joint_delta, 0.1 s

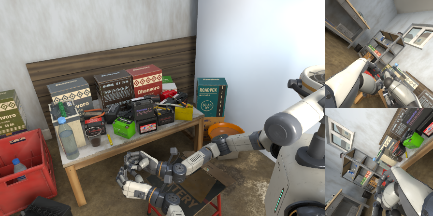R joints 52 25 -69 88 139 55 9, 634 -37 495, 77 62 15, 63 -78 -1, 0, tips 18 38 106, 19 53 109, 7 45 63, -10 43 56, -22 42 51. L joints 57 19 -81 79 131 51 7, 628 -33 457, 68 -74 0, -71 -66 -24, 10, tips 15 -34 124, 23 -61 125, 4 -58 125, -10 -43 56, -22 -42 51. Torso joints 9. Camera 300 516 1107, 25 -83 -51, -96 -27 -3

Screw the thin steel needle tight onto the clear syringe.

R500499500500499500500502t500495500i500505500m500500500r500500500l500500500 L500500500500501500499490t501477491i499509497m501515492r500500500l500500500
